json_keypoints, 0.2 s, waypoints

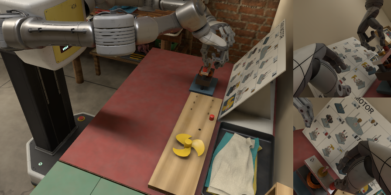R 681 132 138, -1 0 -100, 94 34 -1, 22, tips 15 32 134, 25 69 135, 6 70 135, -11 44 71. L 690 326 119, 45 -58 -69, -54 43 -72, 39, tips 14 -23 134, 25 -79 136, 7 -79 135, -11 -80 132. Base. Camera 785 -778 677, -30 72 -63, 92 39 1
{"right": {"points": [682.5, 132.0, 258.0, 661.8, 125.1, 138.1, 701.0, 139.4, 137.8], "thumb": [15.5, 31.7, 134.0], "index": [25.2, 69.2, 135.3], "middle": [6.3, 70.1, 135.3], "ring": [-10.8, 43.6, 71.4]}, "left": {"points": [636.6, 394.8, 201.2, 673.8, 338.5, 97.6, 706.2, 312.8, 140.2], "thumb": [14.1, -23.1, 134.2], "index": [25.1, -78.9, 135.6], "middle": [6.8, -78.6, 135.3], "ring": [-11.3, -79.6, 131.6]}, "base": [0.0, 0.0, 0.000]}

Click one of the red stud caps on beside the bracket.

{"right": {"points": [679.0, 130.2, 259.5, 657.4, 122.7, 139.4, 700.6, 138.4, 139.5], "thumb": [14.5, 27.0, 135.0], "index": [25.3, 69.1, 135.3], "middle": [6.3, 70.7, 134.5], "ring": [-10.8, 43.3, 70.7]}, "left": {"points": [636.8, 394.8, 201.1, 674.0, 338.5, 97.5, 706.4, 312.8, 140.1], "thumb": [14.4, -23.4, 134.2], "middle": [6.7, -78.8, 135.3]}, "base": [0.0, 0.1, 0.000]}
